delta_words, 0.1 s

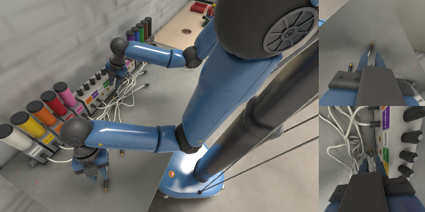R -207 564 559, -27 96 -2, -90 -24 35, 24. L -178 566 116, 6 96 -27, -95 -2 -30, 24. Base. Camera 1507, 4 80 60, 100 -5 0

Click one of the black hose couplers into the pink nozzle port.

R left 1 down 1 near 1 tipaway 0 close 3 L right 0 tipaway 0 B500500500
